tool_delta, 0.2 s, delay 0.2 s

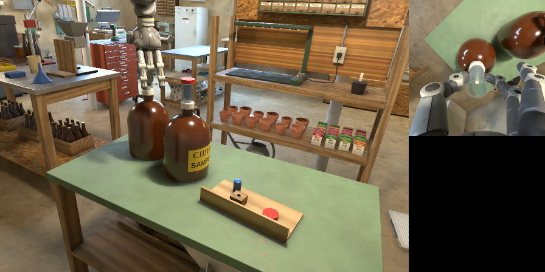R -200 230 1014, 0 100 -1, 38 -1 -92, 33, tips 0 -29 175, 30 95 177, 0 27 178, -30 94 176. Base. Camera 538, 2 41 91, 100 -4 0

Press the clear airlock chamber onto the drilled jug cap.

R500500497500500500514t500491500i500509496m500509500r500509496 B500500500
